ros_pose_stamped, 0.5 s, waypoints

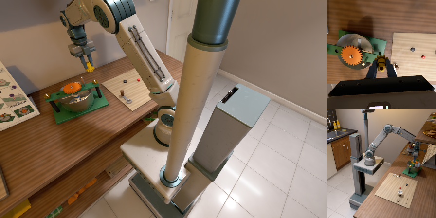R 609 80 227, 1 -1 -100, 10 -100 1, 25. Base. Camera -166 336 678, 43 -52 -74, -72 -69 6
pose: {position: {x: 0.6094, y: 0.0800, z: 0.2266}, orientation: {x: 0.999, y: 0.050, z: 0.004, w: 0.003}}
gripper: {position: 0.0247}
base: {forward: 0.0000, left: 0.0000, turn_left: 0.000}

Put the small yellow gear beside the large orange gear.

pose: {position: {x: 0.6084, y: 0.1436, z: 0.2517}, orientation: {x: 1.000, y: 0.014, z: 0.001, w: -0.001}}
gripper: {position: 0.0000}
